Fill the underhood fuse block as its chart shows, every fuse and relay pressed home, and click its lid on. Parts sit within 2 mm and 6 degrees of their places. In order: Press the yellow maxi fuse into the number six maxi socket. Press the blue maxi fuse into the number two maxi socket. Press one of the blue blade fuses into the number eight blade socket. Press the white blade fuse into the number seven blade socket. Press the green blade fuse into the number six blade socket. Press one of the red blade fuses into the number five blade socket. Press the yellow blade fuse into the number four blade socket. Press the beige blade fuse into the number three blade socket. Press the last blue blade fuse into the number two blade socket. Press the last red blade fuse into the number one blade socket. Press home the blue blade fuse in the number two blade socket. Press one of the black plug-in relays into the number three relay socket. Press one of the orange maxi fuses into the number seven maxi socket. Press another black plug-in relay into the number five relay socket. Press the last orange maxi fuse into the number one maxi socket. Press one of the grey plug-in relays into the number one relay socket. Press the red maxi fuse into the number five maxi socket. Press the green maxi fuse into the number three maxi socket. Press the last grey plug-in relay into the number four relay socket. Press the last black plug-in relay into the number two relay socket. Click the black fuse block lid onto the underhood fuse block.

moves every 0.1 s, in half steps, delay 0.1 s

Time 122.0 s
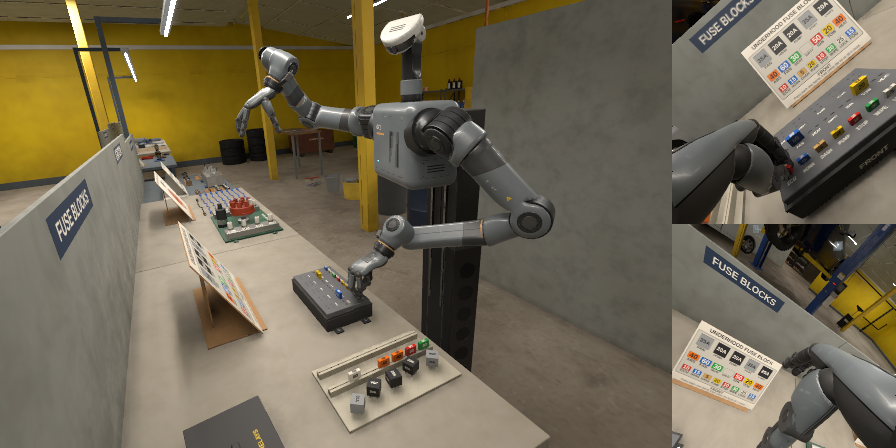C520 R435519539501600501404501471096t517487622i529606623m506607625r482607621e472512623 L509637479489599495590512543000t514451620i524442625m506448623r486457556e614573451

L500510500
L500514500
L500516500
L502520500
L500524500
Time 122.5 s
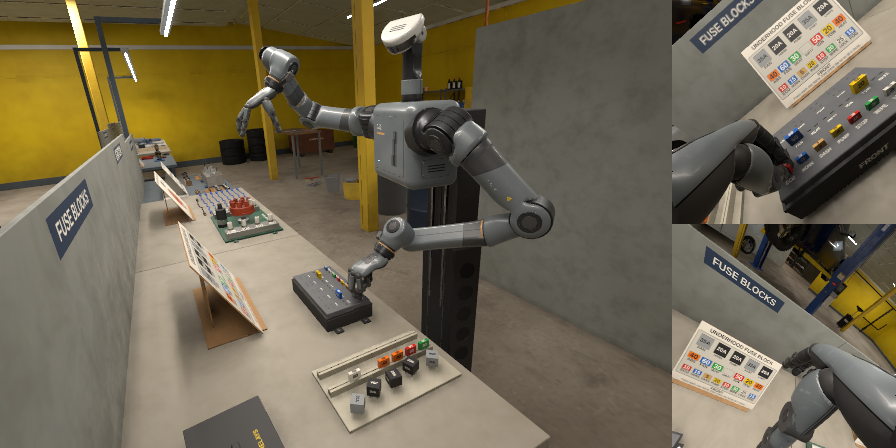C520 R436519539500600501404501471096t517487622i529606623m506607625r482607621e472512623 L509638479488599495590513543000t514451620i524442625m506448623r486457556e614573451

L502528500
L502534500
L502538500
L498502500502500496500
hold
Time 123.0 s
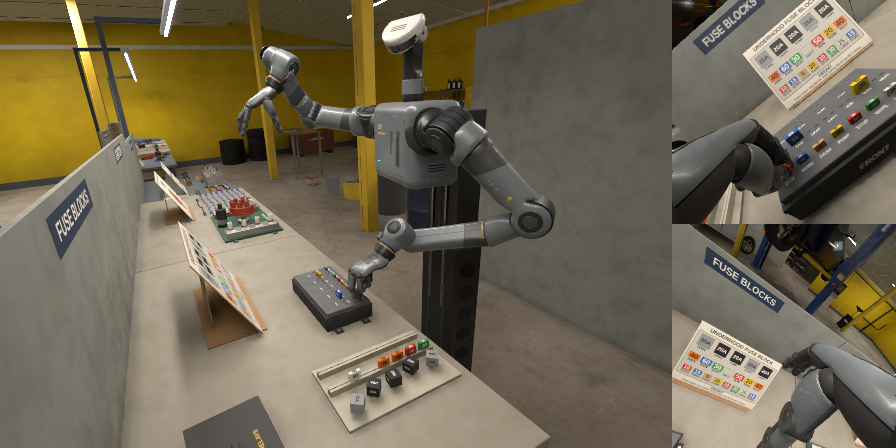C520 R436519539500600501404500471096t517487622i529606623m506607625r482607621e472512623 L509638479487599495589514543000t514451620i524442625m506448623r486457556e614573451

L496504498
hold
hold
hold
L502496502500500498500
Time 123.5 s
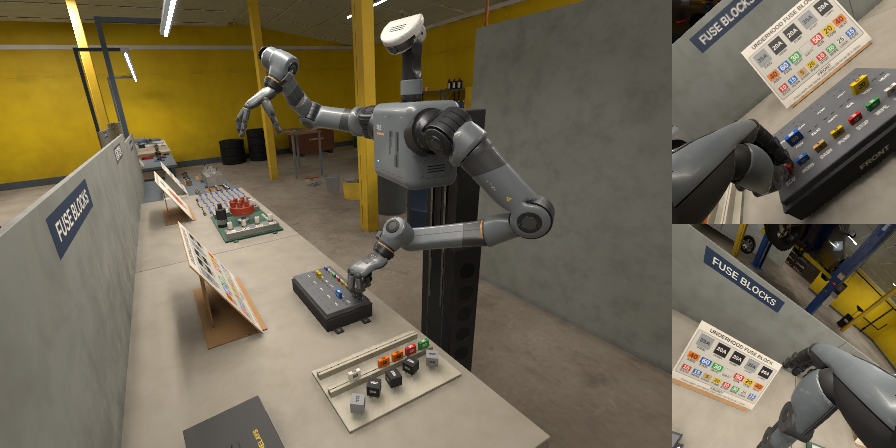C520 R436519539501600501404501471096t517487622i529606623m506607625r482607621e471512623 L509637479488599496590512543000t514451620i524442625m506448623r486457556e614573451

L502486502
L502474500
R502500500 L502464500500502500500
L497452508500510500500
L490444517500522500500e488490467
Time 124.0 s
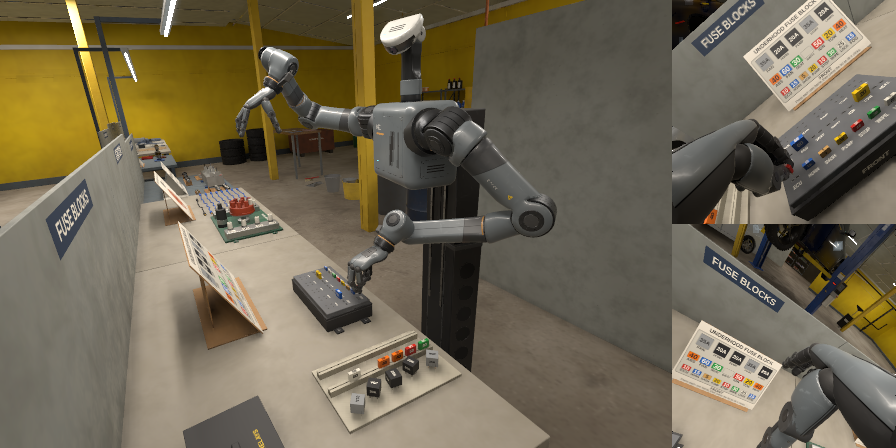C520 R435519539501600501404501471096t517487622i529606623m506607625r482607621e472512623 L509631479489599496590511542000t514451620i524442625m506448623r486457556e615572451

L480452533500532500500e474498463
L473466547500536498500e462512470
L468480556500536500500e451524479
L467492560500536500500
R500500502 L465498560500536500500
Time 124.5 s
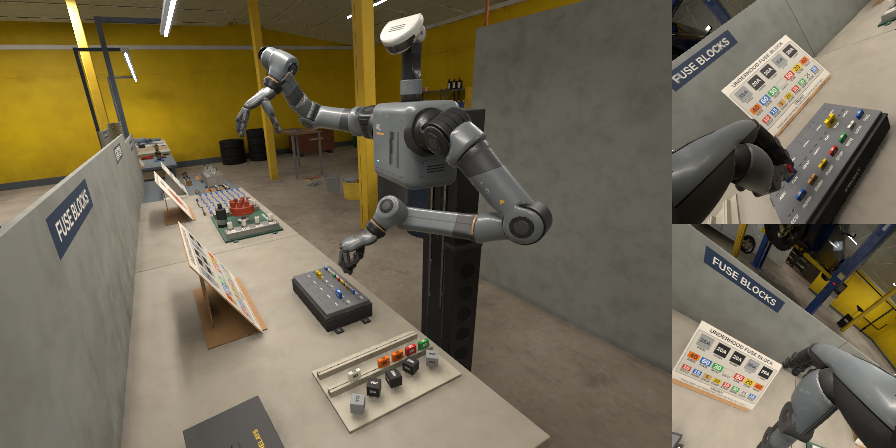C520 R435519539501600501404501471096t517487622i529606623m506607625r482607621e471512623 L503622490489599499598511513000t514451620i524442625m506448623r486457556e608574444

L465500560502536500500
L465500560502536500500
L465500560500536500500
L465500560500536500500
L465498560502536500500e422514487
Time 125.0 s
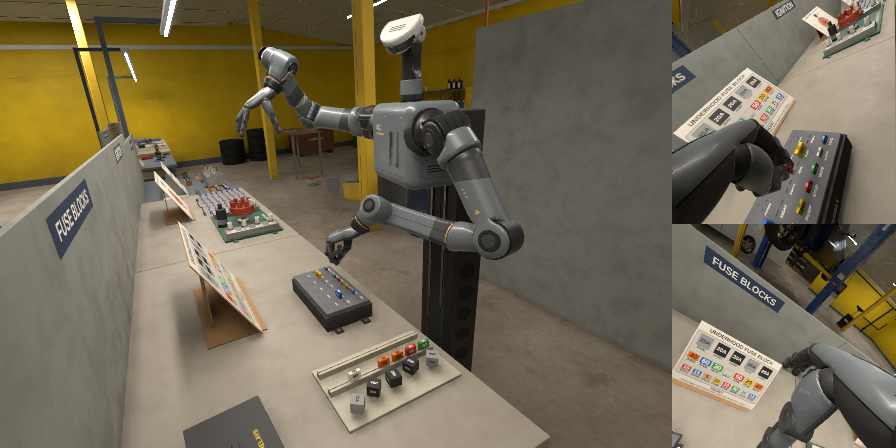C520 R435519539501600501404501471096t517487622i529606623m506607625r482607621e471512623 L494622505489599502598511483000t514451620i524442625m506448623r486457556e591582441

L465500560502536500500
L465500560502536500500
L465500562502538500500
L465498562502538500500
L465498560502536500500
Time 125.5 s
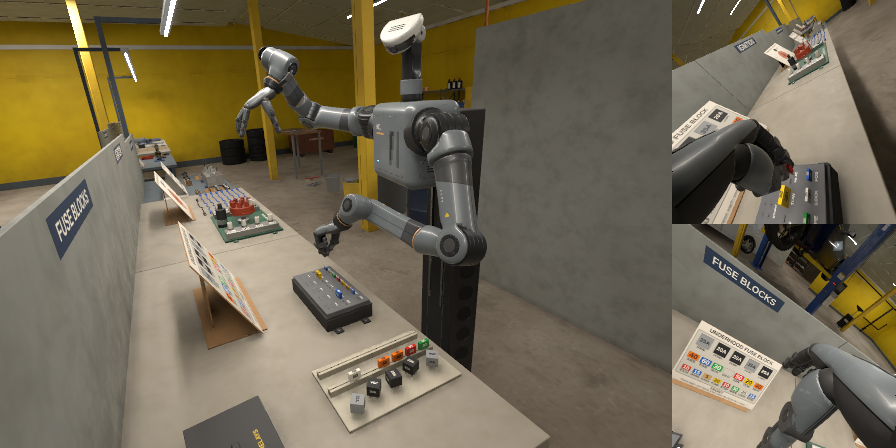C520 R435519539501600501404501471096t517487622i529606623m506607625r482607621e472512624 L484622523491599506584511447000t514451620i524442625m506448623r486457556e569585440

L465498560502536500500
L465500560502536500500
L465500560500536500500
L463498561500536500500
L465500562502536500500
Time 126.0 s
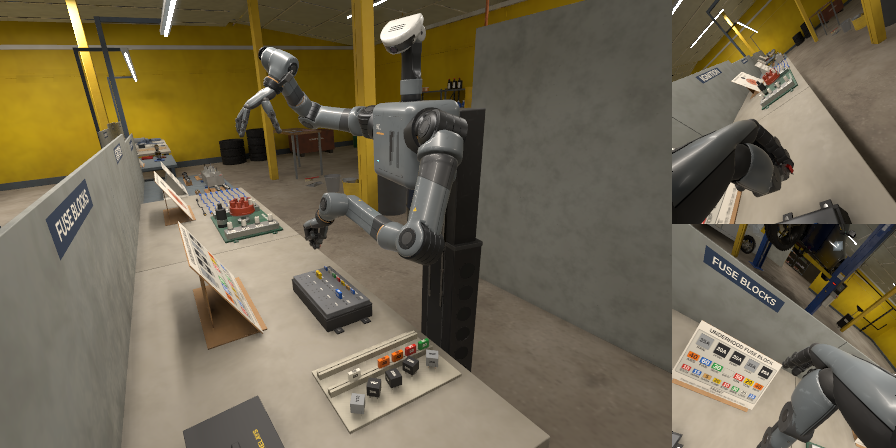C520 R435519539501600501404501471096t517487622i529606623m506607625r482607621e472512624 L474622540493599508562511422000t514451620i524442625m506448623r486457556e545583443

L464510558502534500500
L468522554502536500500
L475540543502536500500
L481554530502536500500
L490564515502536500500
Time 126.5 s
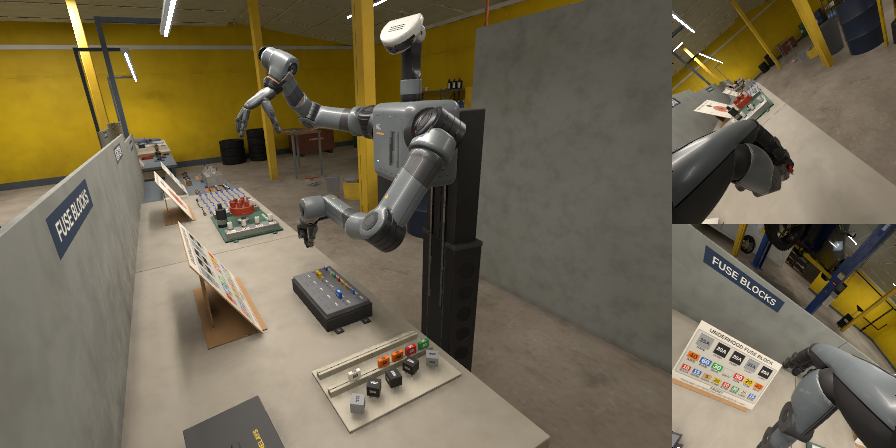C520 R435519539501600501404501471096t517487622i529606623m506607625r482607621e472512624 L466628554497599510532511406000t514451620i524442625m506448623r486457556e524576450

L495568507502534500500
L496566500500532500500
L498558500500530500500
L500548500500520500500
L500536500
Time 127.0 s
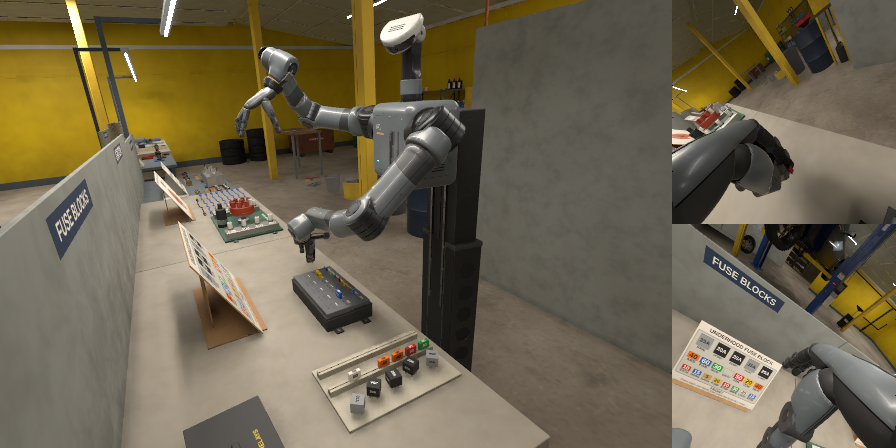C520 R435519539501600501404501471096t517487622i529606623m506607625r482607621e472512624 L465645555500599511503511401000t514451620i524442625m506448623r486457556e514571458

L502520498500502500500
hold
L500500500
hold
hold
L500504500
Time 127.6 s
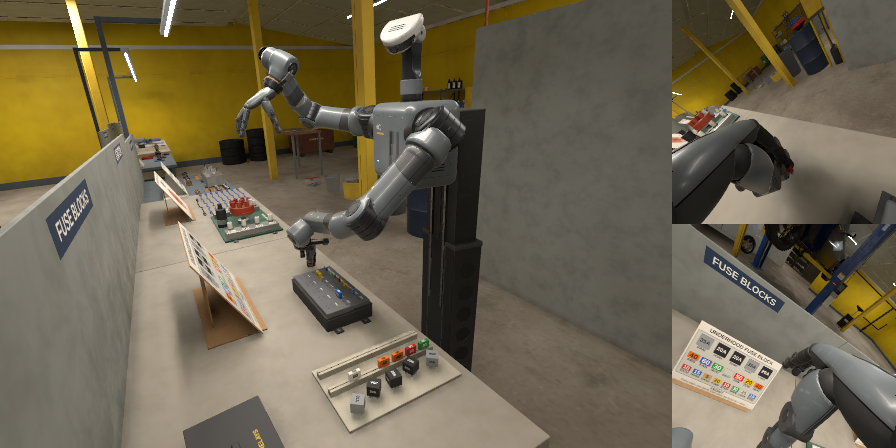C520 R435519539501600501404501471096t517487622i529606623m506607625r482607621e472512624 L465649555500599511501511401000t514451620i524442625m506448623r486457556e514572461

L500508498
L500508498
L500508500
L500508502
L500510500
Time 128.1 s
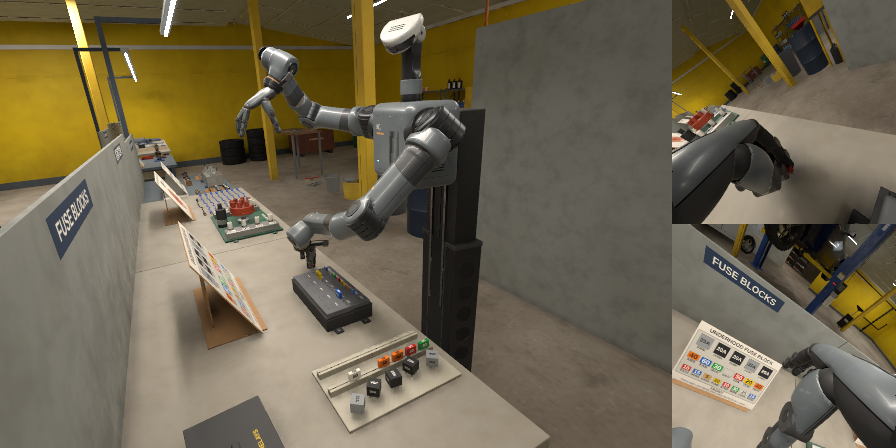C520 R435519539501600501404501471096t517487622i529606623m506607625r482607621e472512624 L465651555500599511501511401000t514451620i524442625m506448623r486457556e514572462

L500510500
L500510500
L500500500
hold
L500500500
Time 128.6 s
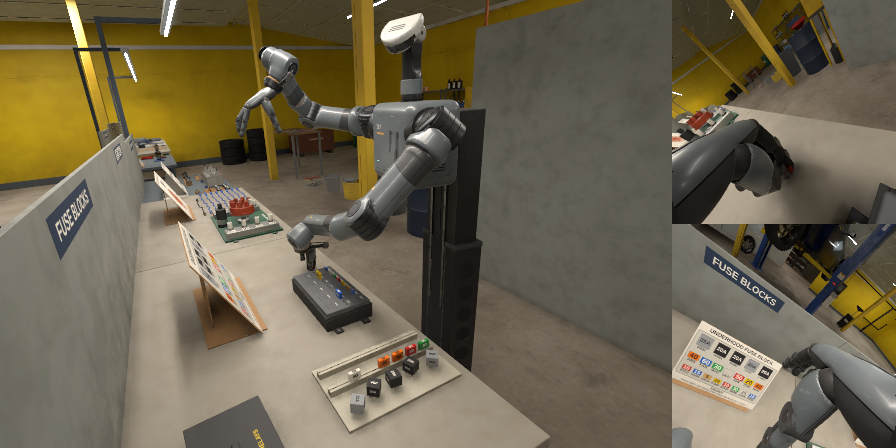C520 R436519539501600501404501471096t517487622i529606623m506607625r482607621e472512624 L465652555500599511501511401000t514451620i524442625m506448623r486457556e514573462

hold
hold
hold
Lt508468479i498524488m500519488
Lt503486493i499511496m500508496
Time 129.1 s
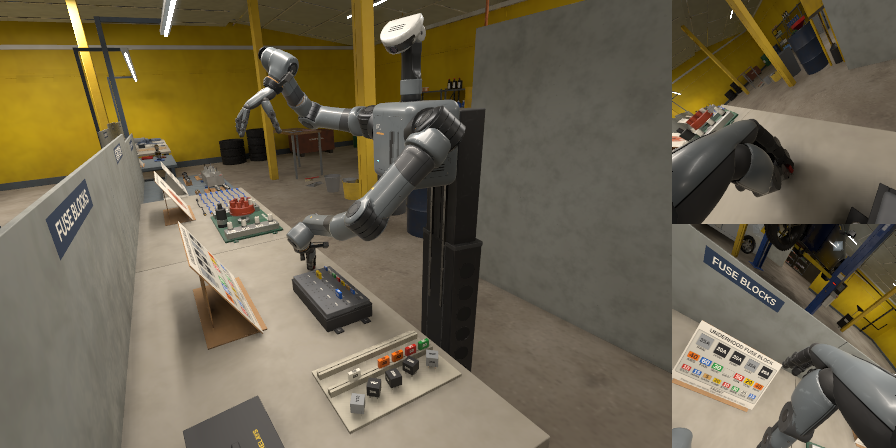C520 R435519539501600501404501471096t517487622i529606623m506607625r482607621e472512624 L465652555500599511501511401000t514451620i524442625m506448623r486457556e514573462

Lt500501500i500499500m500499500
hold
Lt499501500i500499500m500499500
Lt499501499i500500499m500498499
Lt499505500i500498499m500496500
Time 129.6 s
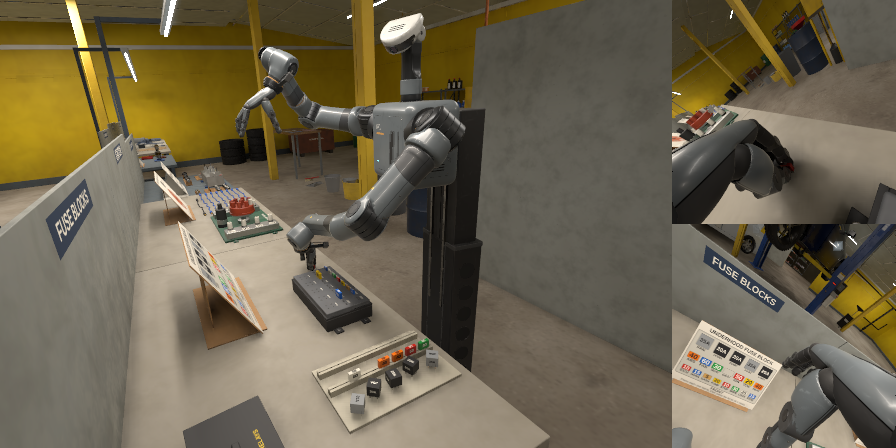C520 R435519539501600501404501471096t517487622i529606623m506607625r482607621e472512624 L465652555500599511501511401000t515453621i525438626m506446624r486457556e514573462

Lt500514502i501493498m500490500r500501505
Lt500518503i501490498m500487501
Lt501516503i501490499m500488501r500501505
Lt501513502i500496500m500494501r500501505
Lt501511502i500501501r500501505
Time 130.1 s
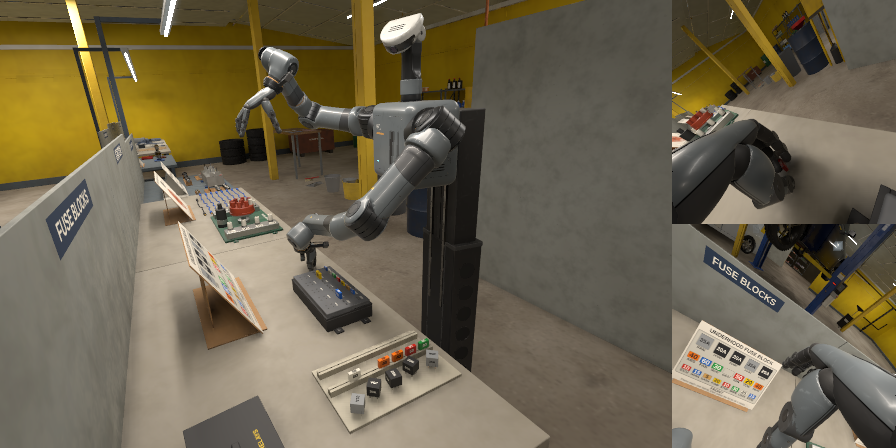C520 R435519539501600501404501471096t517487622i529606623m506607625r482607621e472512624 L465652555500599511501511401019t516467622i526428624m506434624r487458561e514573462

Lt501510501i500504501r500501504
Lt501509502
Lt501509501
Li500501500
L502506496
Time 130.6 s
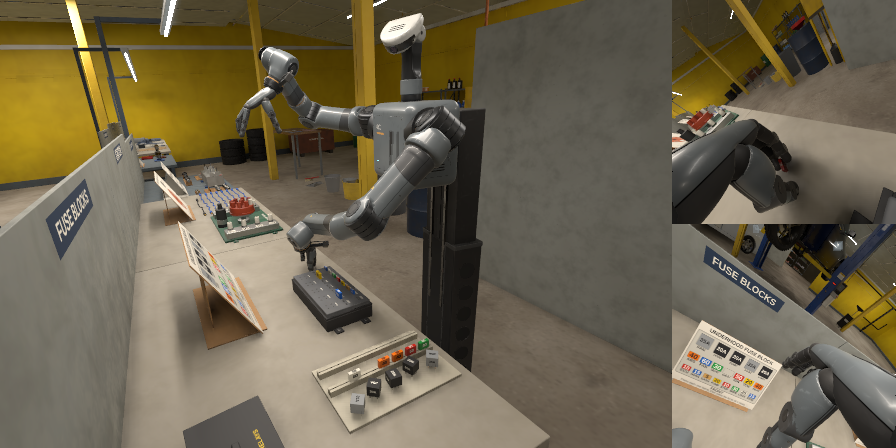C520 R435519539501600501404501471096t517487622i529606623m506607625r482607621e472512624 L465651556500599511501511401026t517474623i526431625m506431625r487459566e514573462

Lt500506501
hold
L502504496
L502500496t500504501
L500494496
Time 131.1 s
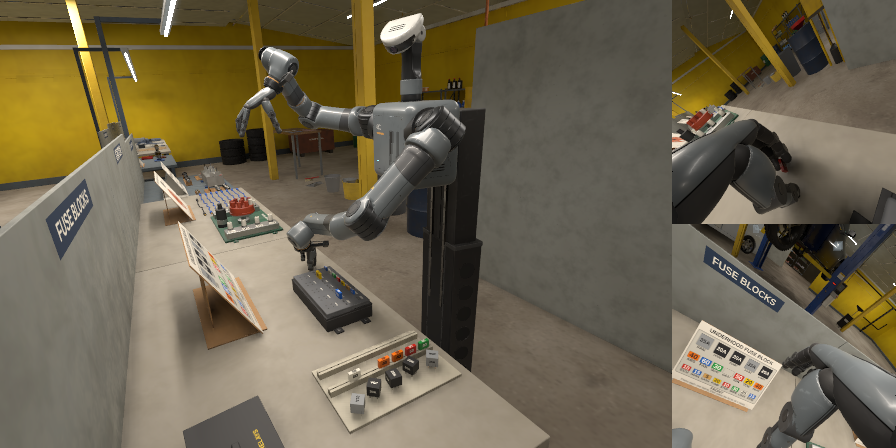C520 R435519539501600501404501471096t517487622i529606623m506607625r482607621e472512624 L465651555500599511501511401029t517477624i526431625m506432625r487459566e514573462

L500486498t499502501
L500478500t499498500
L500478500t500495499
L500484500t500495499
hold
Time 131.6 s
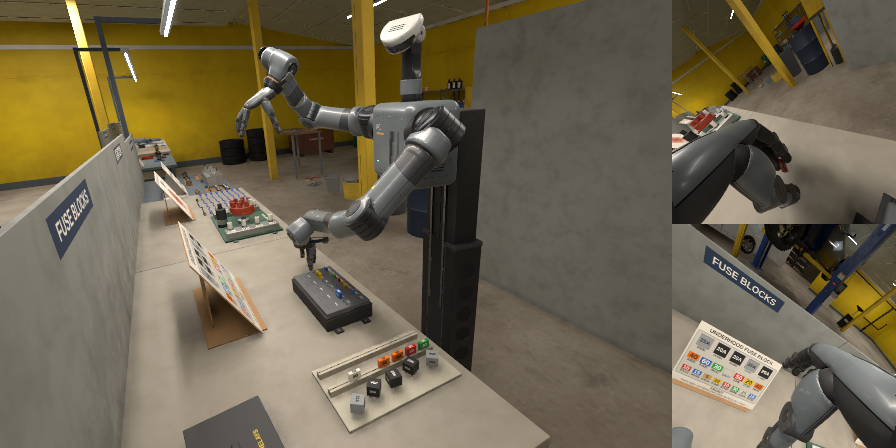C520 R435519539501600501404501471096t517487622i529606623m506607625r482607621e472512624 L465647555500599511501511401029t517477624i526431625m506432625r487459566e514572460

hold
hold
L500488500t500496500i500505500m500504500
L502474500t501488497i499507498m500506498r500500499
L502458500500494500500t503471490i499515496m500514495r500500497
L502446498500486500500t505459479i498522492m500521490
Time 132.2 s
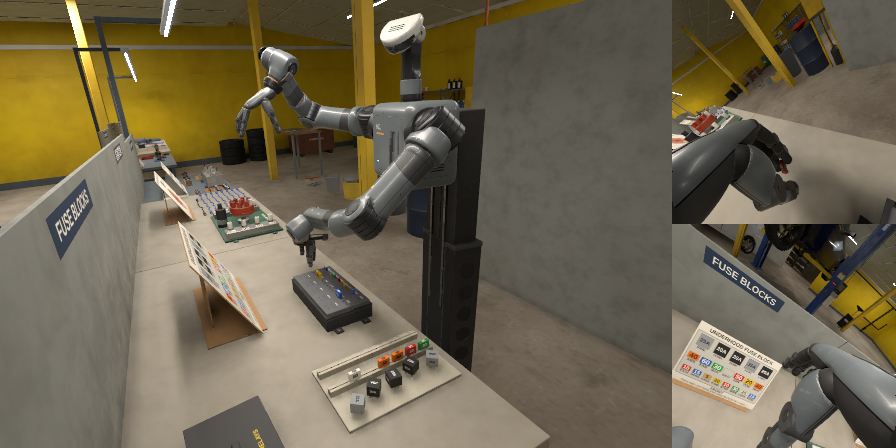C520 R435519539501600501404501471096t517487622i529606623m506607625r482607621e472512624 L465644555500599511501511401020t517471623i525435625m506435624r487459566e514571458

L504432496498478498500t504471485i499515494m500515493r500500497
L507422489496472498500t498520507i501491503m500489505r500500503
L517428470496468500500t498524508i501486504m500483507
L528444448496466500500t498524507i501486505m500482507
L538468431496466498500i501493502m500492503r500500501
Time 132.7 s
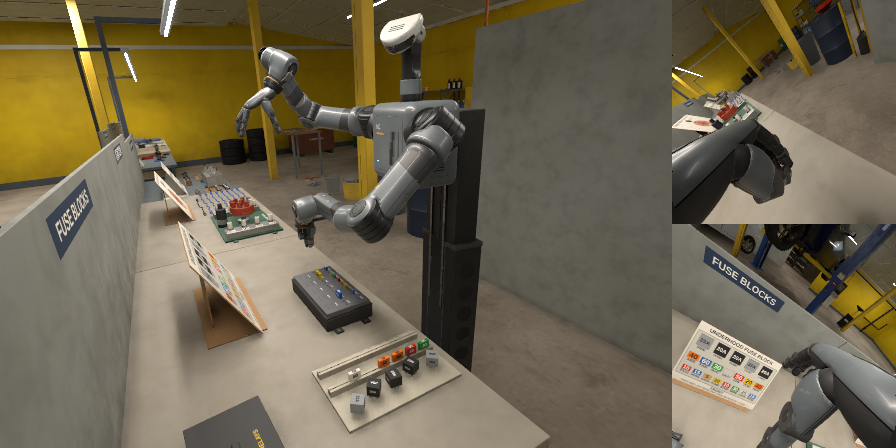C520 R435519539501600501404501471096t517487622i529606623m506607625r482607621e472512624 L467626552498600509522509403006t517461621i525437624m506438624r487460566e517569448

L541488423496466498500t500503501i500501500m500501500
L543500421496466498500i500504499m500505499
L543502421498466496500m500504498
L545504418496466496500i500502499m500502499
L545504418496466496500
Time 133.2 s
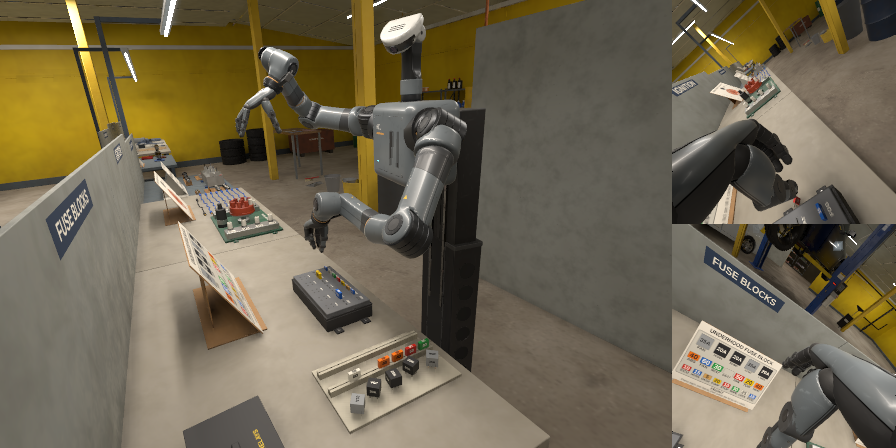C520 R435519539501600501404501471096t517487622i529606623m506607625r482607621e472512624 L477621532497600505552506415021t516472623i525434625m506435625r487459567e538573433

L543502419496466496500
L543504419496468496500
L543504419496468496500
L543504419496466496500
L543502421496466496500
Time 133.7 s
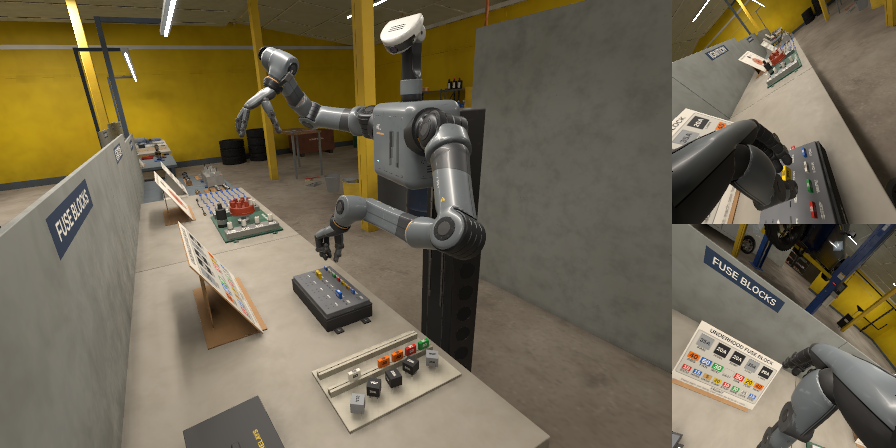C520 R435519539501600501404501471096t517487622i529606623m506607625r482607621e472512624 L489621510499600502576502435020t516472624i525435625m506435625r487459567e563570423

L543502421498466496500
L543502421498466496500
L542502427498470496500e562440477
L529502454498480498500e488412451
L516504468498486498500e428388438
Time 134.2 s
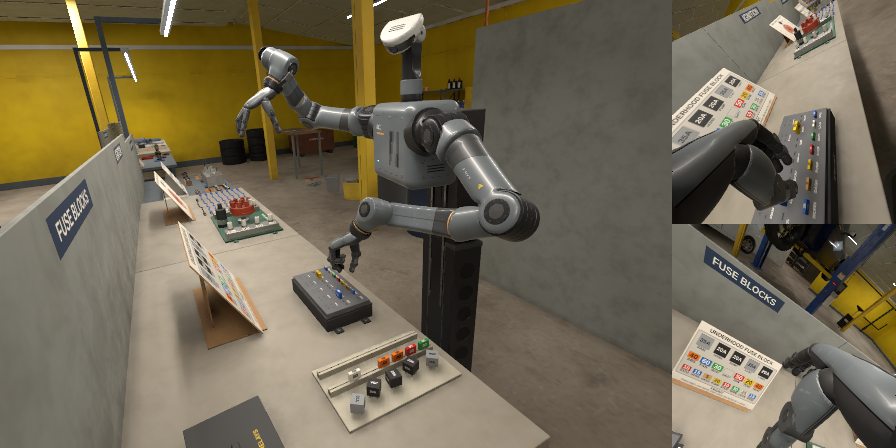C520 R435519539501600501404501471096t517487622i529606623m506607625r482607621e472512624 L501621489502600500592498462020t516472624i525435625m506435625r487459567e585558417

L509504471498490498500e422392451
L509504471500490496500e438412471
L511502475500490498500e462434482
L513498476500490498500e475448491
L514498478500492498500e483456494
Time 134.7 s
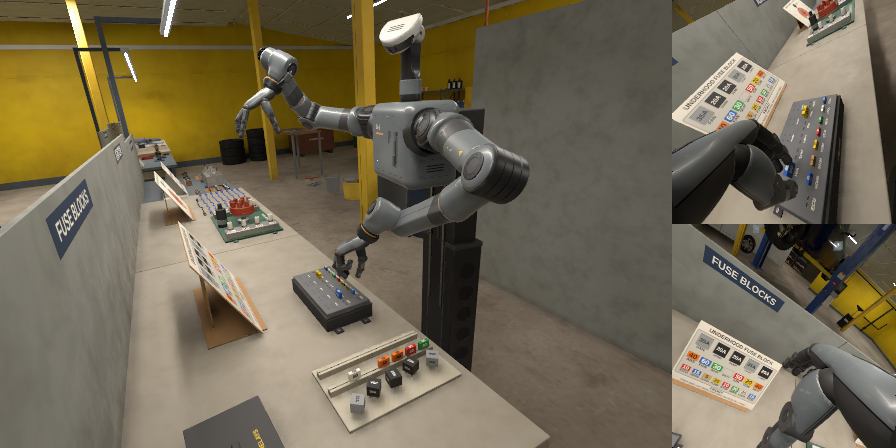C520 R435520539501600501404501471096t517487622i529606623m506607625r482607621e472512624 L504622481503600499596497472020t516472624i525435625m506435625r487459567e570534406

L515500470500488498500e489454495
Re500502500 L526502447500478496500e504438498
L536500427500470496500e525430503
L541500421502466496500e545438509
L545502418502466496500
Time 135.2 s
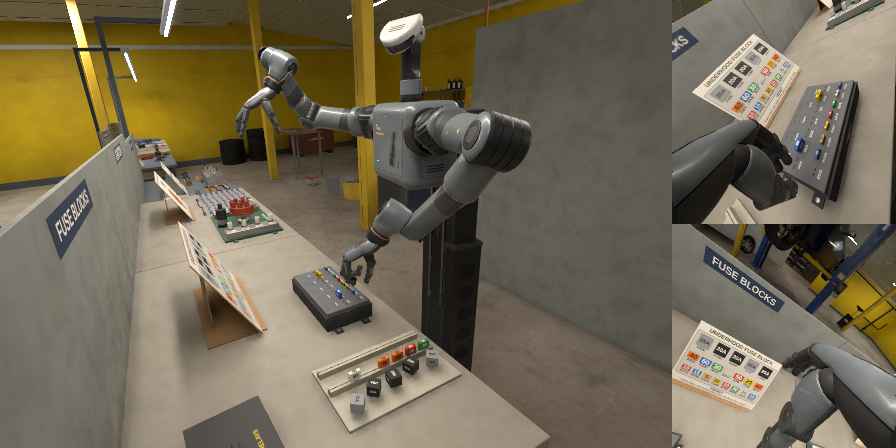C520 R435519539501600501404501471096t517487622i529606623m506607625r482607621e472512624 L511621469505600499599495488020t516472624i525435625m506435625r487459567e570518405

L545502418500466496500
L543502419500466496500
L539504419500466496500
L538518425502468496500
L533542436501468494500
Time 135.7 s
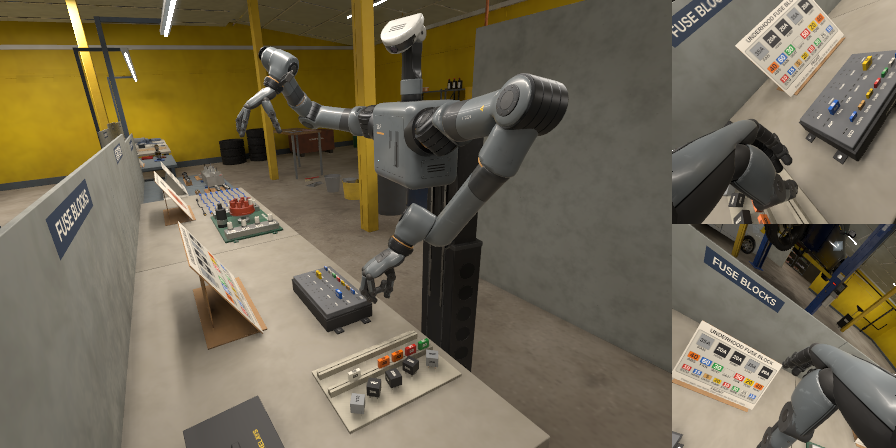C520 R435519539501600501404501471096t517487622i529606623m506607625r482607621e472512624 L523622447508600502598492520020t516472624i525435625m506435625r487459567e585505410

L525560453502468496500
L513568474500470496500
L503564490500478496500
L500550498500490498500
L498536502e471534493
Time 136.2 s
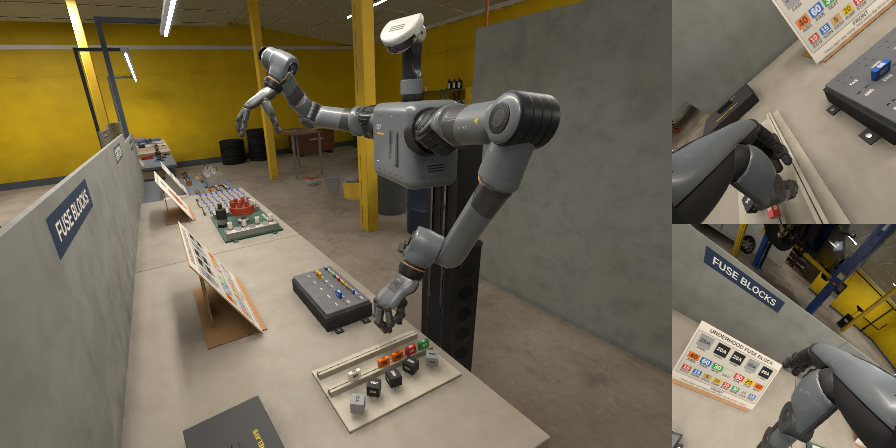C520 R435519539501600501404501471096t517487622i529606623m506607625r482607621e472512624 L528635437511599505589488544020t516472624i525435625m506435625r487459567e579514407

L500524502
L500516500
hold
hold
L498500502
